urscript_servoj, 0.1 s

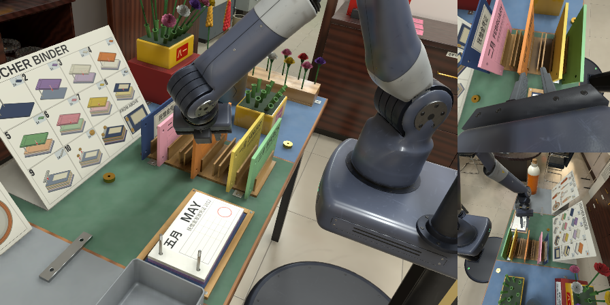R joints -37 43 93 -37 69 -57, 435 125 156, 11 -63 -77, -91 -37 17, 29. Torso joints 509. Base. Camera 158 784 621, 26 -77 -58, -91 -40 11
servoj([-0.6452, 0.7493, 1.6214, -0.6494, 1.2100, -0.9918])
rq_move(187)
set_torso([0.509])
set_base([0.000, 0.000, 0.0000])

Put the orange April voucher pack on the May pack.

servoj([-0.5243, 0.6979, 1.5911, -0.5170, 1.1504, -0.9869])
